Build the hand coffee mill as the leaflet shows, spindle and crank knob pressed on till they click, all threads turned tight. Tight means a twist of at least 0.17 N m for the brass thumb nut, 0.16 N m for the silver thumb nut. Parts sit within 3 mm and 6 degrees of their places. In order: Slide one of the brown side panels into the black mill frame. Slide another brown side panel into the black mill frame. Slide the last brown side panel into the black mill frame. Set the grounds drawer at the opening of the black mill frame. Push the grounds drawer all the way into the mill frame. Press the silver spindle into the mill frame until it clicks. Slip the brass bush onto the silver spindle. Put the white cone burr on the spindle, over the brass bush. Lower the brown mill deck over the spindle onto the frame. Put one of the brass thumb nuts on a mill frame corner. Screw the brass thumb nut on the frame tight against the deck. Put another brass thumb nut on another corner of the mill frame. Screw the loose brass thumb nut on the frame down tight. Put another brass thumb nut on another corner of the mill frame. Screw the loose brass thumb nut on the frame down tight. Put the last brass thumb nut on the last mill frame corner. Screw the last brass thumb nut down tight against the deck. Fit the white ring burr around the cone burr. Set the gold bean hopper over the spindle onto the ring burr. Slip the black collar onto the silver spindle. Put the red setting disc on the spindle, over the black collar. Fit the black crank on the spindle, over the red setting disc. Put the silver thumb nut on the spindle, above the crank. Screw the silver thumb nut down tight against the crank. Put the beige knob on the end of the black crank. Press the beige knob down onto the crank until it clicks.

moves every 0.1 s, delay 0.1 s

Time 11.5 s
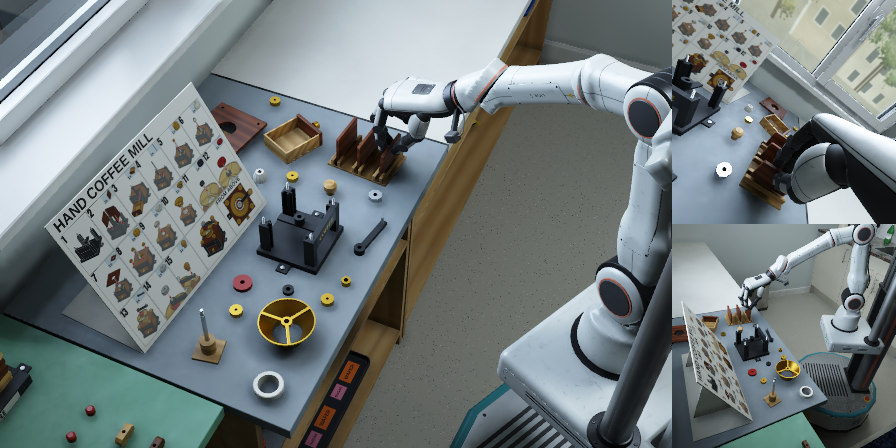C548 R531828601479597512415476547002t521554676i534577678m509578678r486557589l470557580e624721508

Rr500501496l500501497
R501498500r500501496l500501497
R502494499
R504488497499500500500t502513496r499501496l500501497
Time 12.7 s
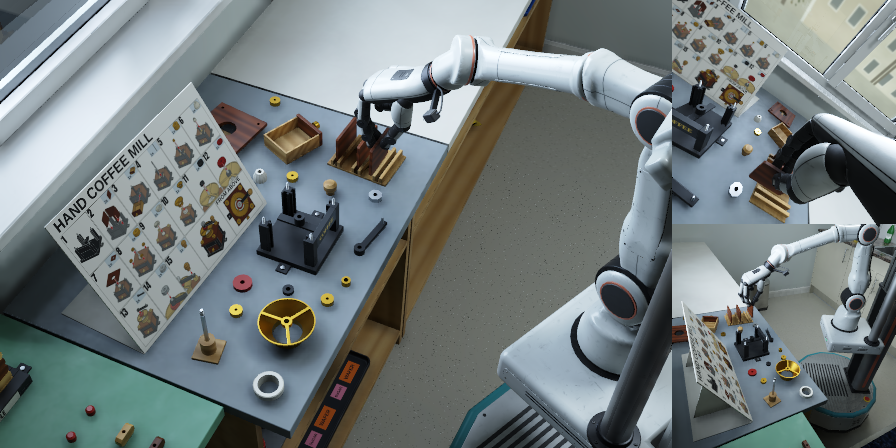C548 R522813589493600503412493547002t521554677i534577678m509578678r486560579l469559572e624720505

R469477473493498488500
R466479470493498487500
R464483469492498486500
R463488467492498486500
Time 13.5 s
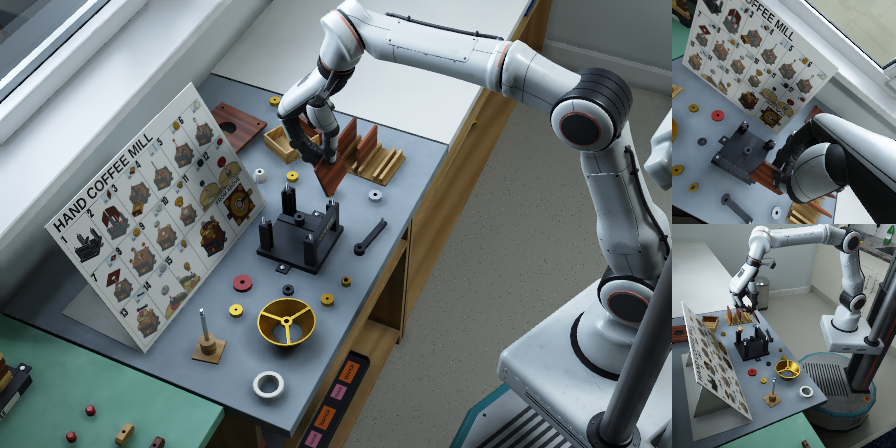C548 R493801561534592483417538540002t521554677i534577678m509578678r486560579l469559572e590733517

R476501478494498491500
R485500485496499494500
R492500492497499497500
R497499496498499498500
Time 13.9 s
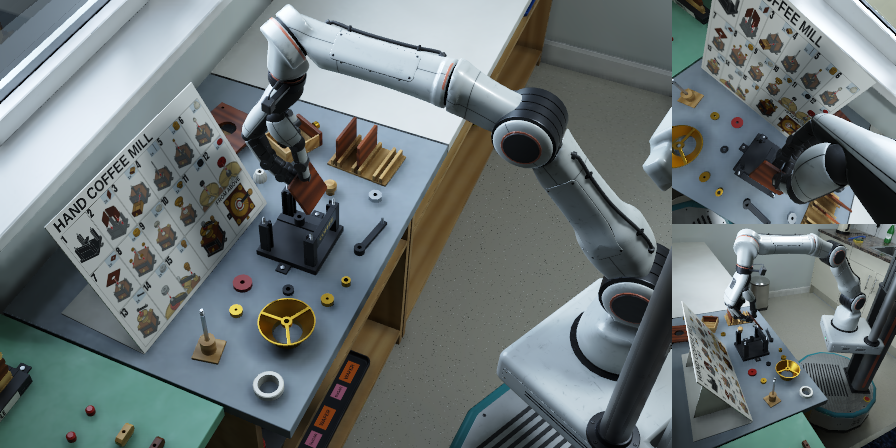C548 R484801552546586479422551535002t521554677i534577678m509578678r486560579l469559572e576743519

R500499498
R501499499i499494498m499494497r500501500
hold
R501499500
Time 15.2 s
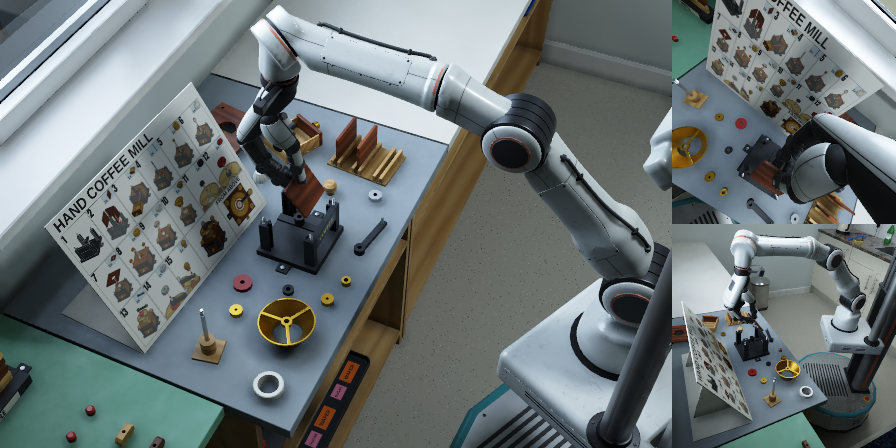C548 R483801551548585478422553534002t521554677i534577678m509578677r486561580l469559572e575745520

hold
hold
B506504500
B519510500
B532516500
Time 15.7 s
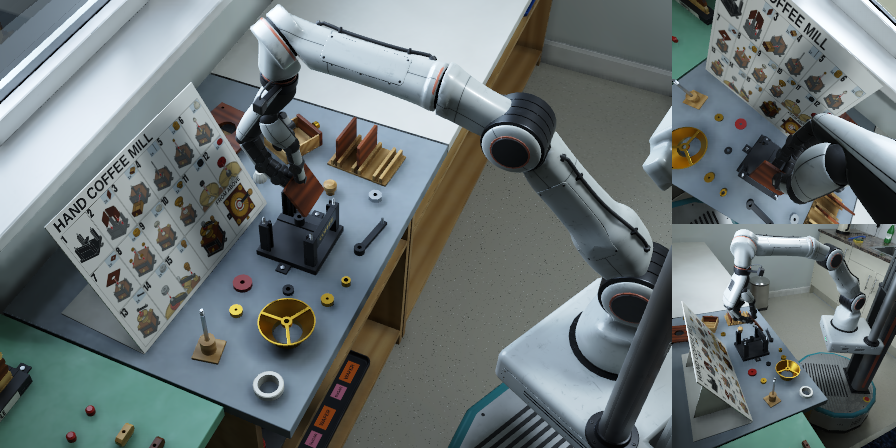C548 R480800552547585478422552534002t521554677i534577678m509578677r486561580l469559572e572744521

B536517500
B529514500
B515508500
hold
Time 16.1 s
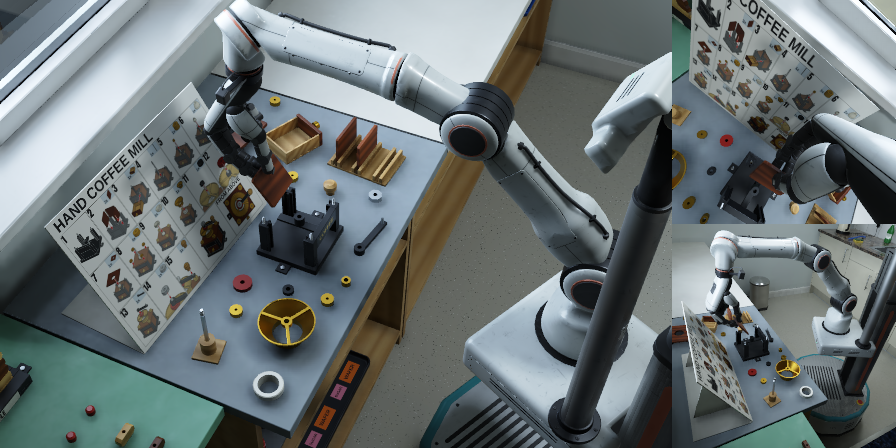C548 R466801559548585477422553534002t521554677i534577678m509578677r486561580l469559572e559745527

hold
hold
hold
hold
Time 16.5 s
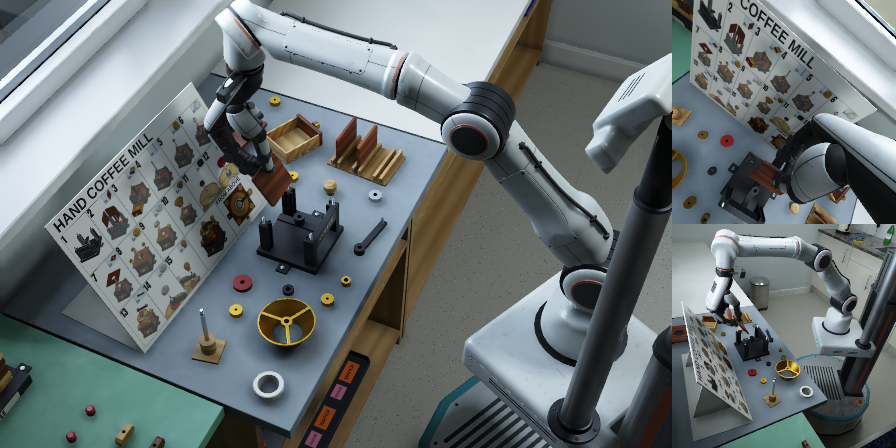C548 R468801558548585478422553534002t521554677i534577678m509578677r486561580l469559572e559745527

hold
hold
R501505500
R501511500
R502513500
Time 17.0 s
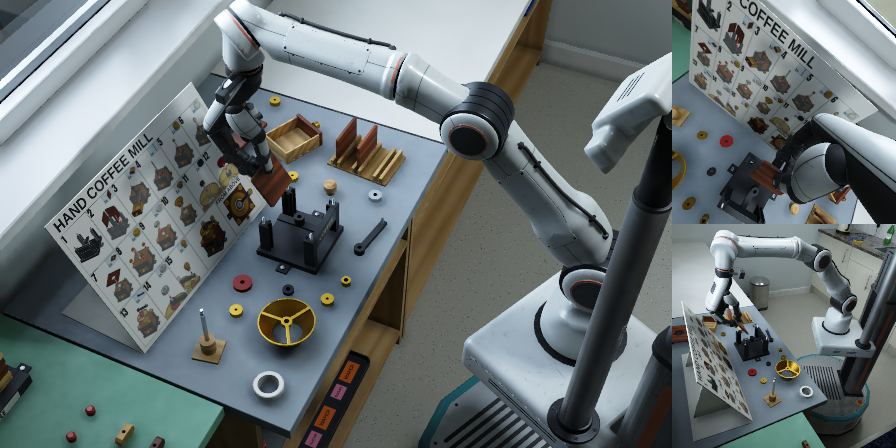C548 R467803558548585478422553534002t521554677i534577678m509578677r486561580l469559572e559744527

R502511500
R502507500
R501503500
R501501500
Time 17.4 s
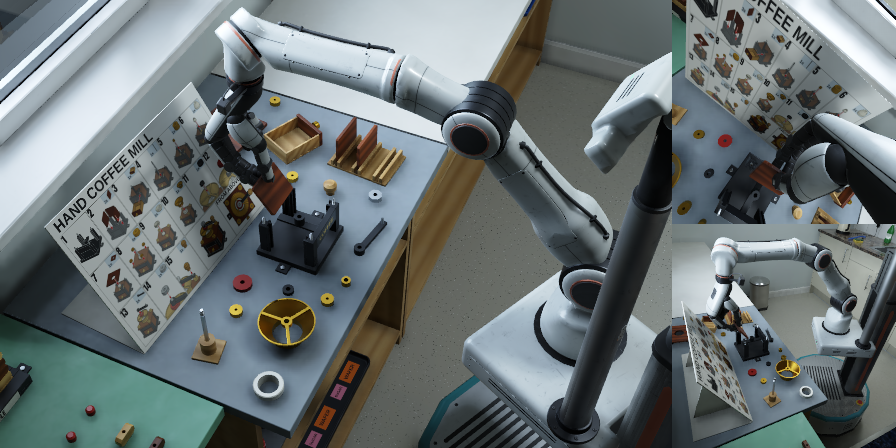C548 R467807558548585478422553534002t521554677i534577678m509578677r486561580l469559572e560744526

hold
hold
hold
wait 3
R498503503501501501500
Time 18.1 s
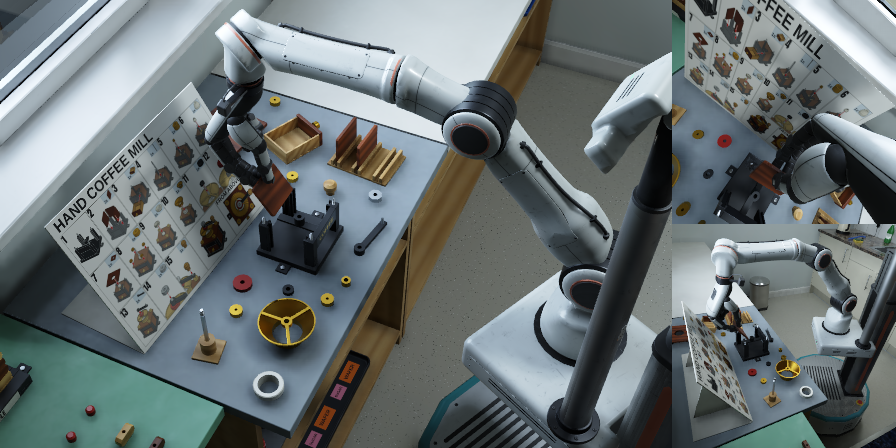C548 R467808558548585478422553534002t521554677i534577678m509578677r486561580l469559572e560744526

R496506506501502502500
R496507505
R497504503
R498502501501500502500
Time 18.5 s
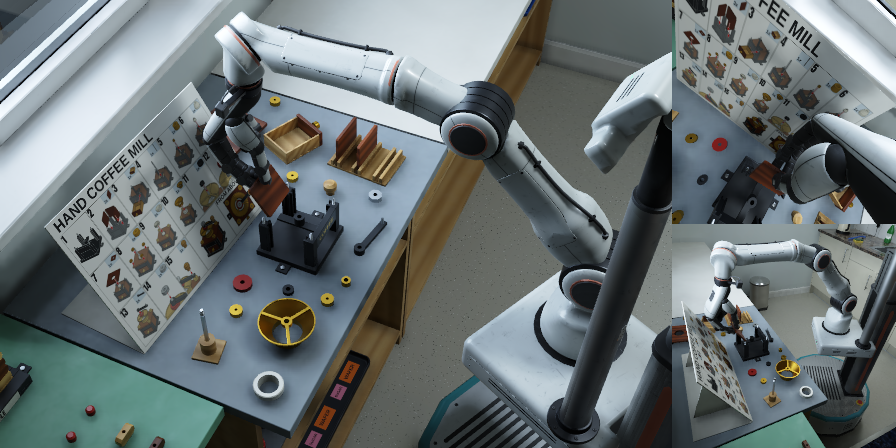C548 R465810560546586477422551536002t521554677i534577678m509578677r486561580l469559572e559745527

R499500501501500503500
R504497499504500508500
R509494497506500514500
R513492494508500517500
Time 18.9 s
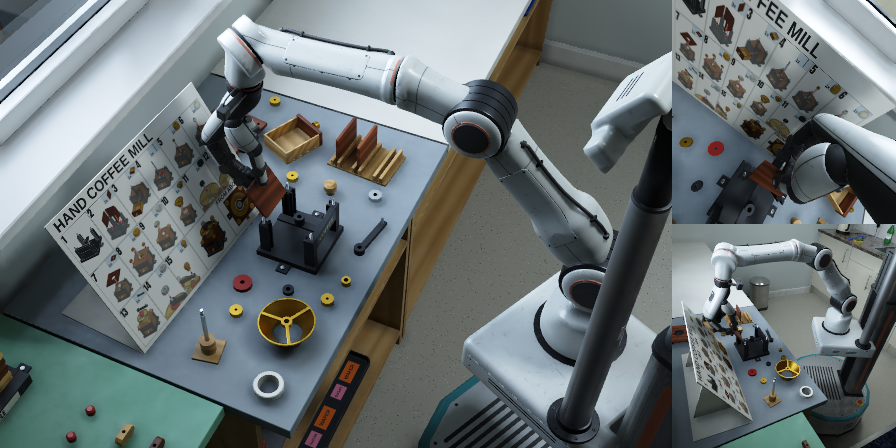C548 R465811560539590481418543537002t521554677i534577678m509578677r486561580l469559572e568737523

R514494494508500517500
R514495493508500517500
R514496494508500517500
R514499494508500517500
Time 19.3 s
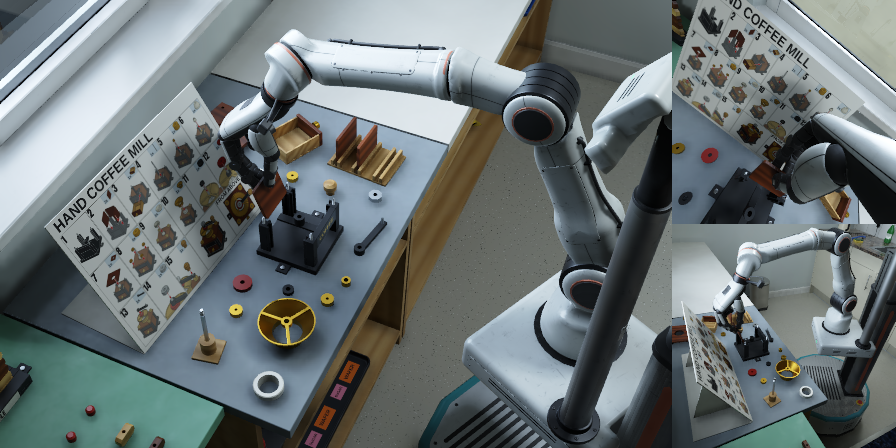C548 R469809558515599492410517541002t521554677i534577678m509578677r486561580l469559572e588725515

R514501494507500516500
R512504495505500513500
R508504497504500509500
R505503499502500504500
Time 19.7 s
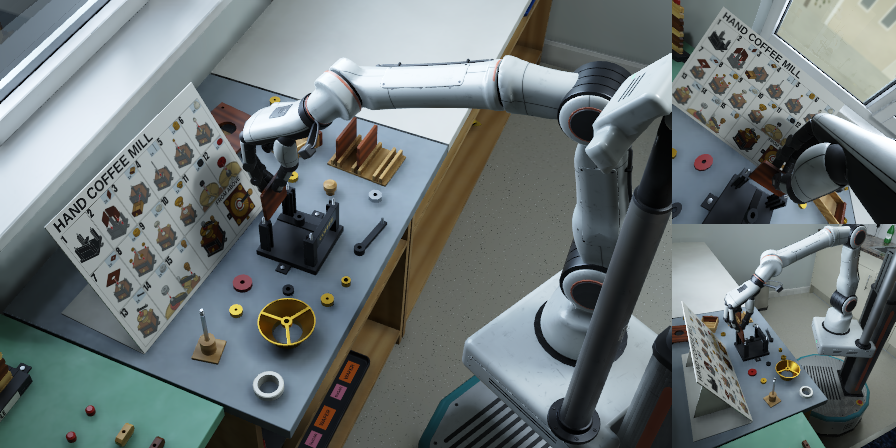C548 R473811556493600501409494541002t521554677i534577678m509578677r486561580l469559572e602721509

R503502499501500502500
hold
hold
hold
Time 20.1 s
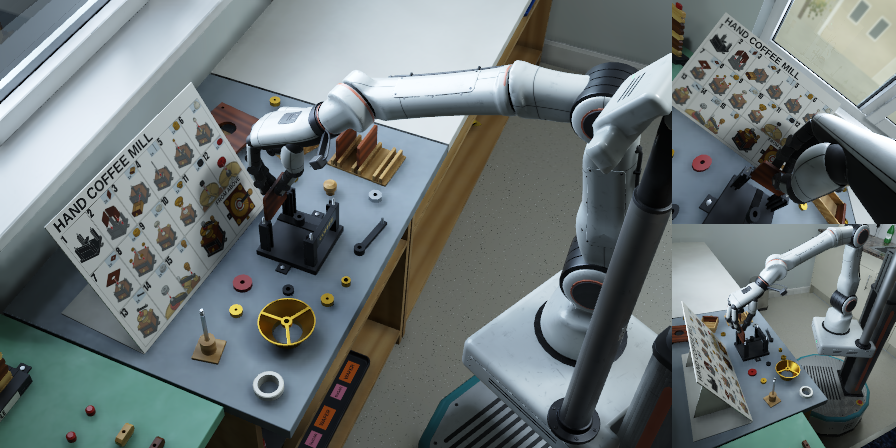C548 R473812556490599502409490541002t521554677i534577678m509578677r486561580l469559572e603721508

hold
R501505500
R501511500
R501519500
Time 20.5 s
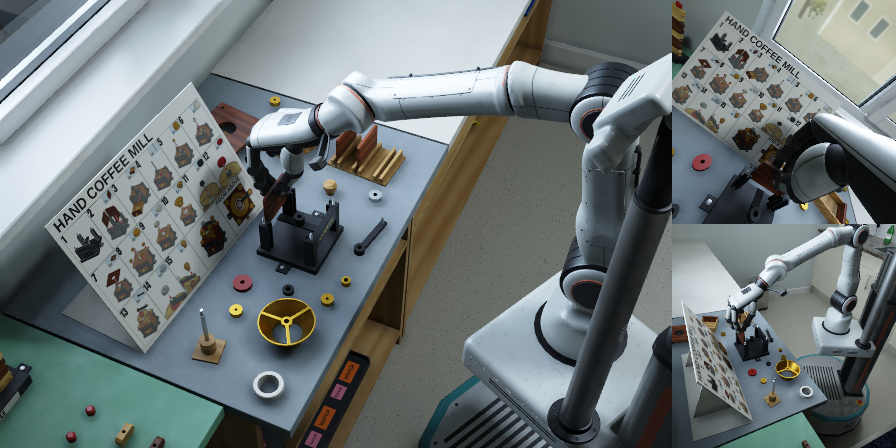C548 R473814556491600502409490541002t521554677i534577678m509578677r486561580l469559572e602721509

R501522500500500500500
R501520500
R501516500
R501511500
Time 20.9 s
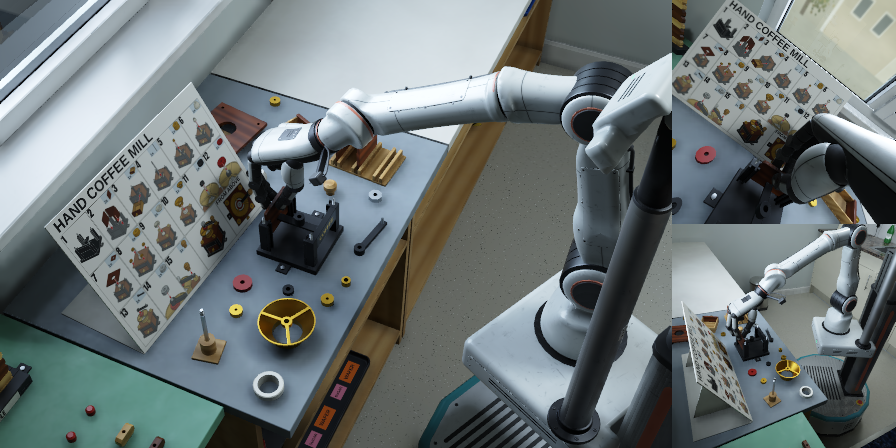C548 R473823556491600502409491541002t521554677i534577678m509577677r486561580l469559572e599721510

R501507501t502510497i499495499m500496499
R501503501t501504499i500498500m500499500
Rt500499500i500501500m500501500
Rm500501500
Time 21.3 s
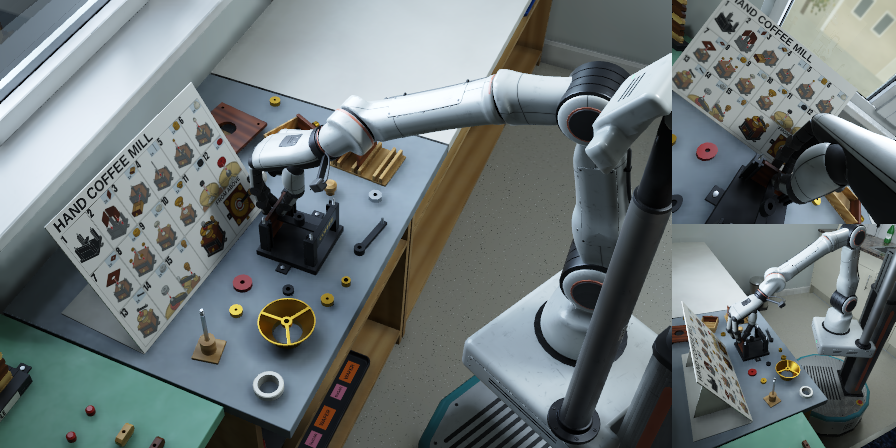C548 R473825556491600502409491541004t522553677i535577679m509578678r486561580l469559572e599722510

Rt500499500i500502500m500502500
Rt500498500i500503500m500503500
Rt500495500i500507500m500506500r500499502l500499502
Rt500493499i500508499m500507500r500500505l500500504
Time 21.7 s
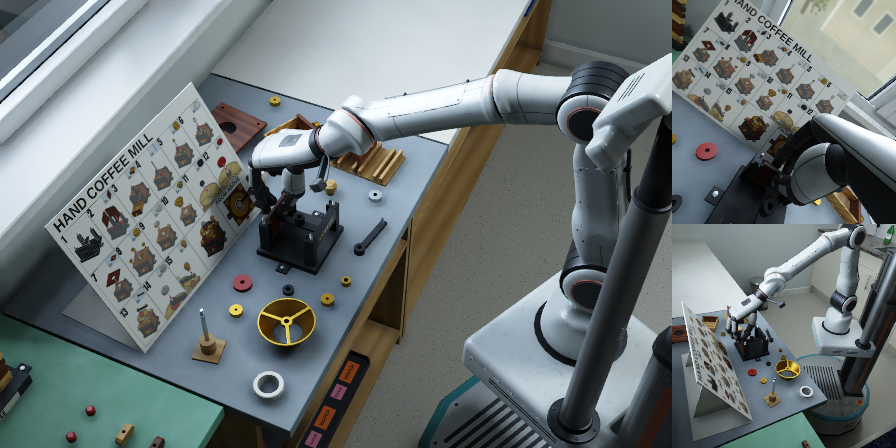C548 R473825556491600502409491541011t522550677i534582678m509582678r486561580l469559573e599722510

Rt500496500i499506500r500498505l501498504
Rr500497509l501498507
Rl501499505
Rr500499507l500501504
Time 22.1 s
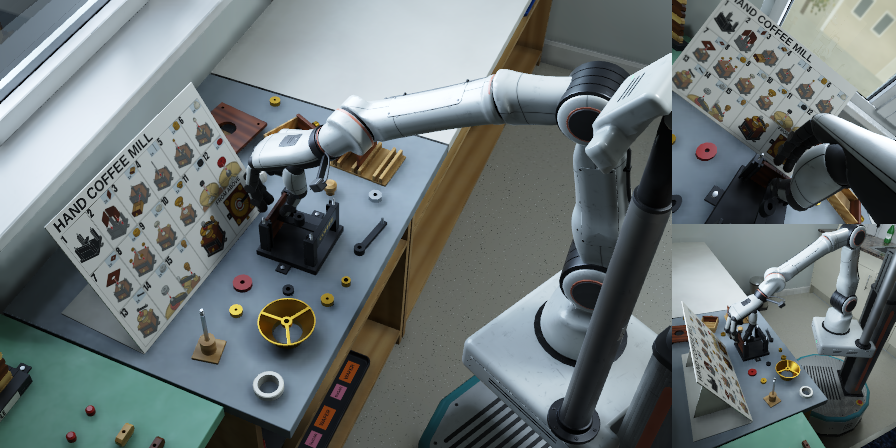C548 R473825556491600502409491541021t522545677i533588678m509587678r486557590l469557581e599722510

Rr500500503l500500502
Rr500500502l500499502
hold
R501498500l501499501
R501492500l501499501
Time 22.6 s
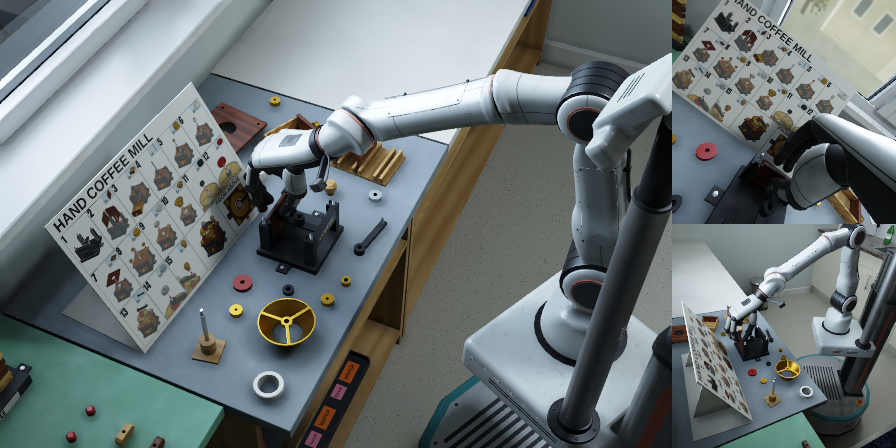C548 R473825556491600502409491541021t522545677i533588678m509587678r486557593l469556583e599722510

R502485501
R506478504
R511474510t500499500i500501500m500502501
R519472520500501501500
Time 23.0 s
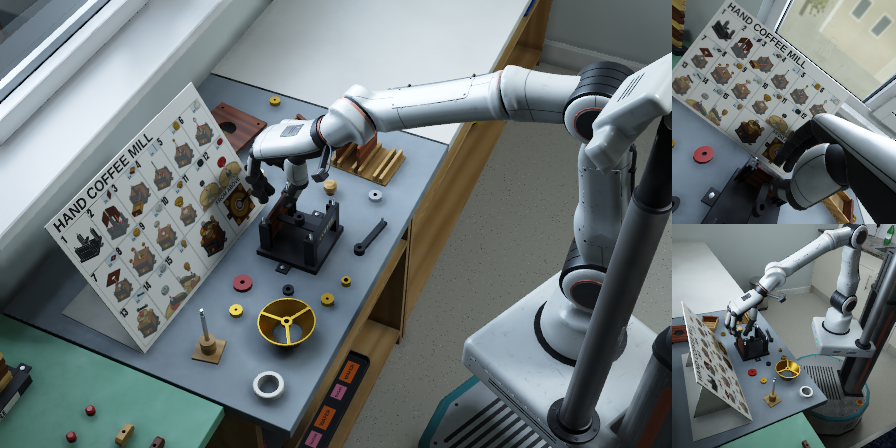C548 R475817558490600502409490541021t522545677i533588678m509587678r486557593l470555584e603721509

R526474528501502501500m500501500
R531478532
R533483535501502500500
R535491538501502500500
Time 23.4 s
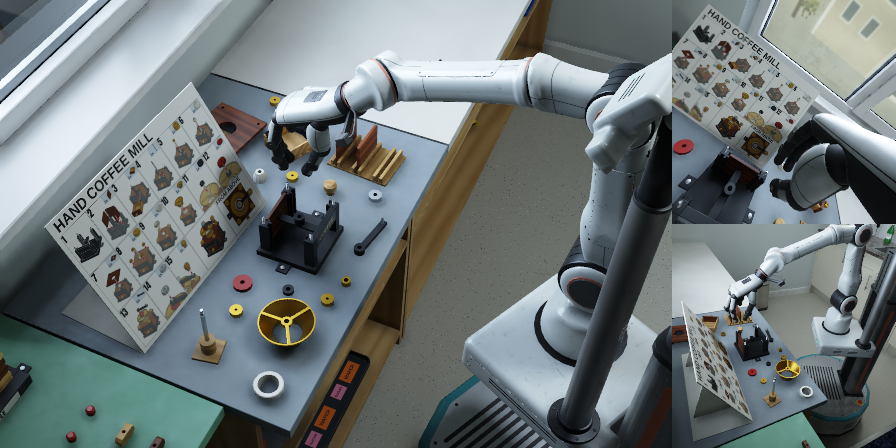C548 R488807572489599504411488544023t522545677i533589678m509588678r486557593l470555584e611720507

R535498538501502500500
R535503538501502501500
R536506538501502501500
R536507537502502500500
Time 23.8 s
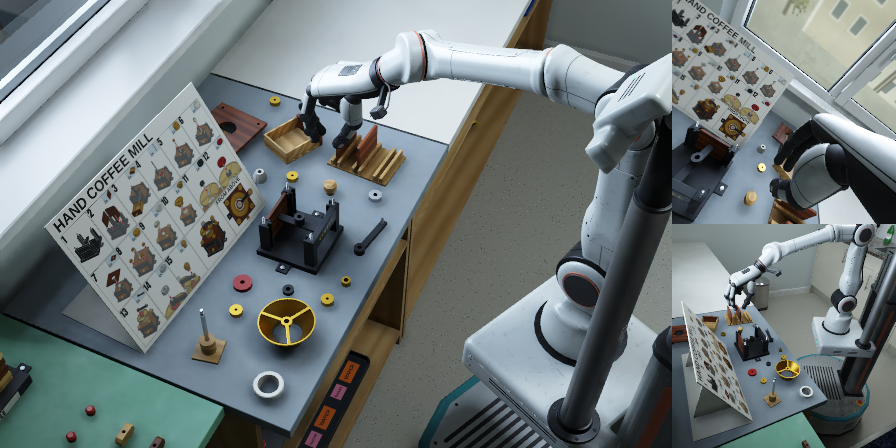C548 R502808589487599505412486546023t522544677i533589678m509588678r486557593l470555584e613720506

R535506537502502500500
R533506535501502500500
R529507531
R520508521501501499500
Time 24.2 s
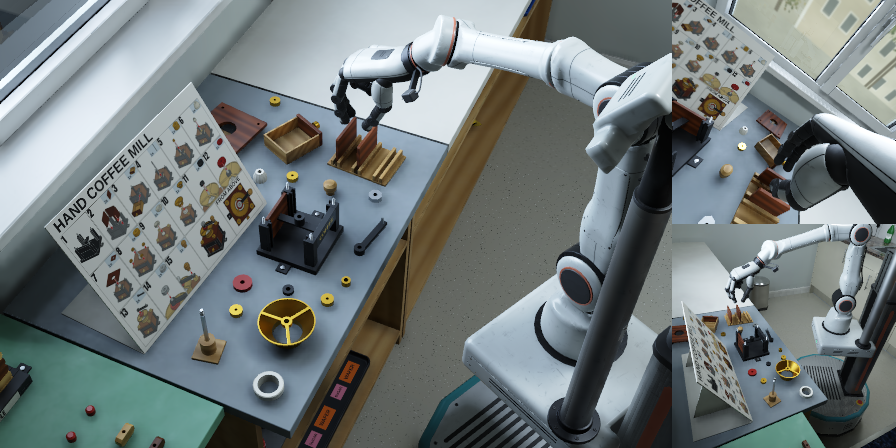C548 R516811605486599506413485548023t522544677i533589678m509588678r486557593l470555584e612720509

R511509512
R505507504
R502504501501501500500
R501502499
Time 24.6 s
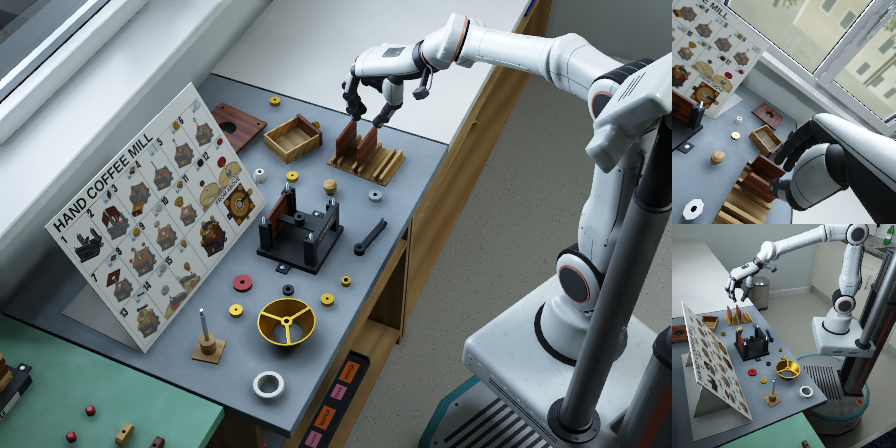C548 R519814608486599507414484548023t522544677i533589678m509588678r486557593l470555584e612720511

hold
hold
hold
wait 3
R501504500500499500500
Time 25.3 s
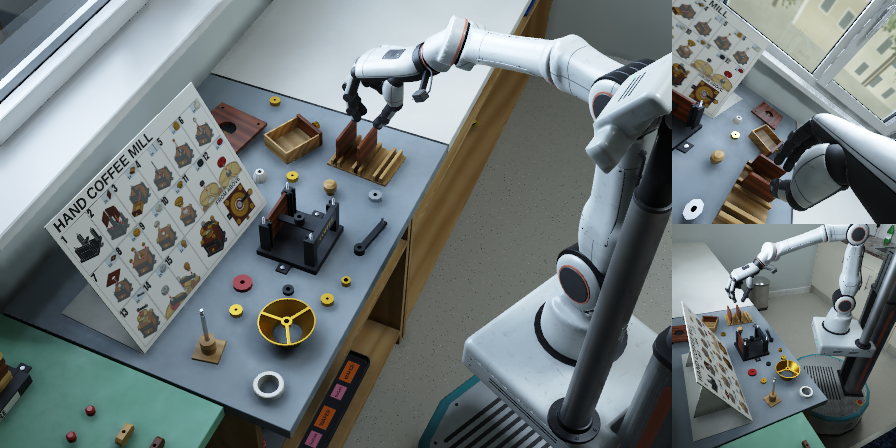C548 R519814608486599508414484549023t522544677i533589678m509588678r486557593l470555584e612720510

R501510500
R501518499500499500500
R501522499500499500500
R501520499500499500500
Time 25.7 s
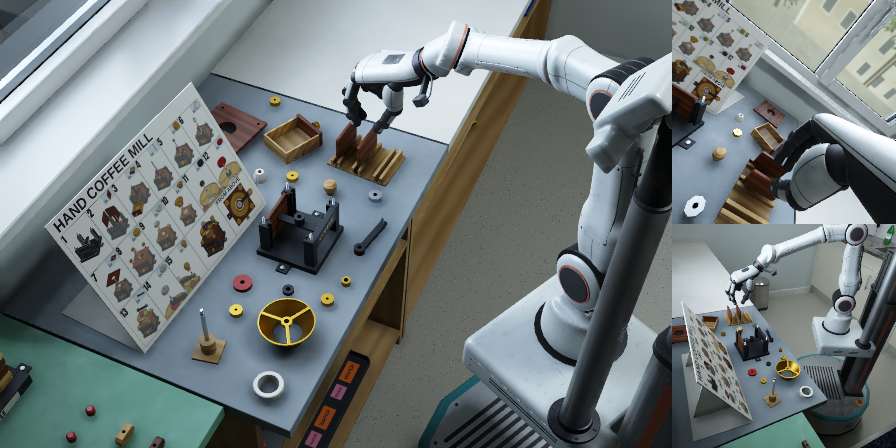C548 R519820608486599507413485547023t522544677i533589678m509588678r486557593l470555584e610720513

R501516500
R501511499
R501508499
hold
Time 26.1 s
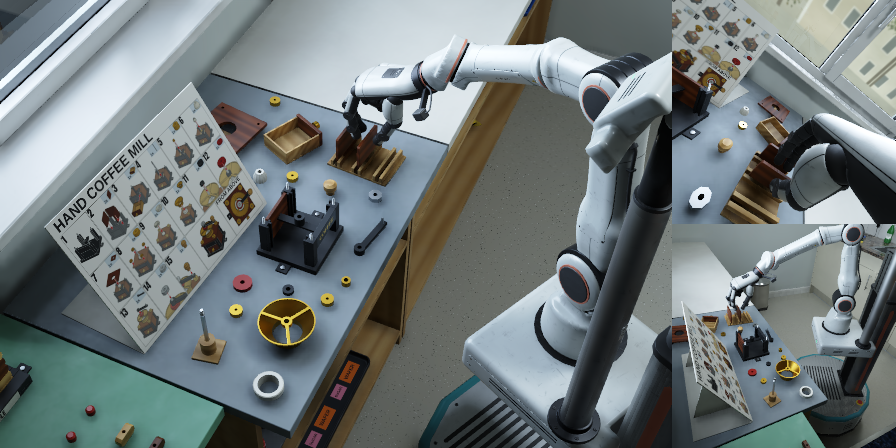C548 R519827608486599507413485547023t522544677i533589678m509588678r486557593l470555584e609721515

hold
hold
Rt500507500i500494500m500495500
hold
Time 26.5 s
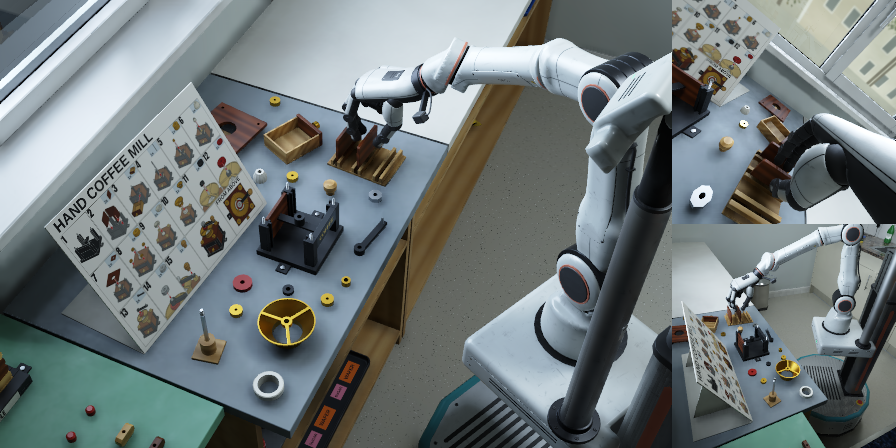C548 R519827608486599507413485547020t522546677i534587678m509587678r486557593l470555584e609721515

Rt500506500i500494500m500495500
Rt500506500i500494500m500495500
Rt500505500i500494500m500495500
Rt500506500i500493500m500495500
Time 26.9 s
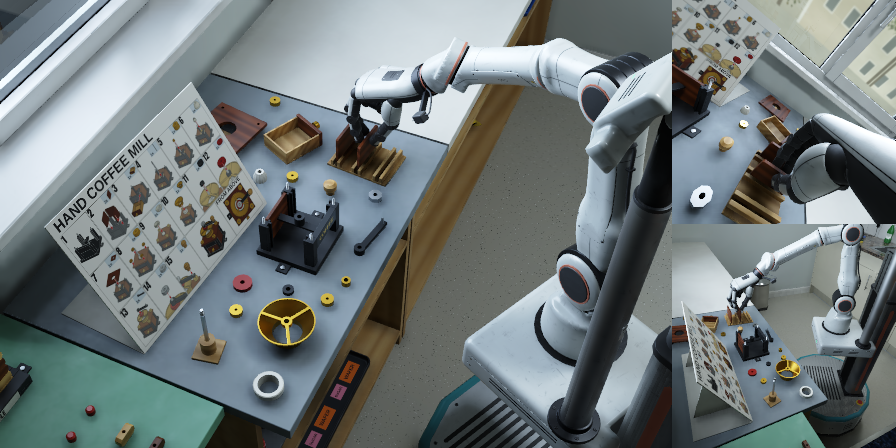C548 R519827608486599507413485547005t522554677i534579679m509580678r486557593l470555584e609721515

Rt500501499i500499499m500494500
Rt500506497i499496498m500498498
Rt501512496i499495498m499497498r500500496l500501497
Rt501516495i499493498m499497497l501501496
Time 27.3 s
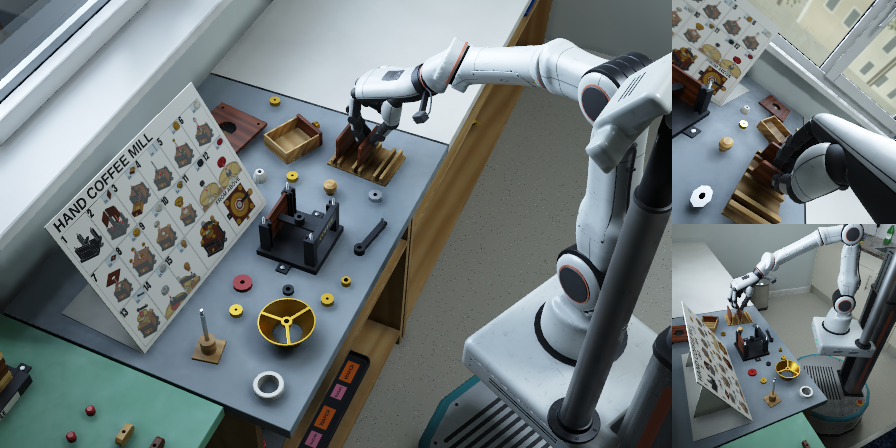C548 R519827608486599507413485547003t522554677i534578678m509578678r486557592l470556583e609721515

Rm499495498r500500496
Ri498493497m500495497r500500496l501501497
Rr500500496l501501497
Rr500501496l501501497
